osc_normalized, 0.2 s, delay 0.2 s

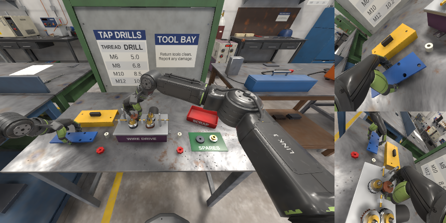R 520 164 943, 1 0 -100, 34 94 0, 19, tips 15 24 124, 15 71 125, 7 44 65, -10 40 58, -21 39 53. L 449 456 870, 1 -1 -100, -100 -2 -1, 52, tips 15 -13 124, 24 -80 125, 6 -80 126, -10 -43 56, -22 -41 51. Base. Head 0 40. Camera 108 4 1317, 76 0 -64, 0 -100 0

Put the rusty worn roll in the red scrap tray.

[-0.002, 0.000, 0.084, 0.000, 0.000, 0.000, 0.91, 0.000, 0.000, 0.000, 0.000, 0.000, 0.000, 0.000, 0.006, -0.005, 0.000, 0.000, 0.000, 0.000, 0.000, 0.000, 0.000, 0.000, 0.000, 0.000, 0.000, 0.000, 0.22, 0.000, 0.000, 0.000, 0.000, 0.000, 0.000, 0.000, 0.000, 0.000, 0.000, 0.000, 0.000, 0.000, 0.000, 0.000, 0.000, 0.000, 0.000, 0.000, 0.000]
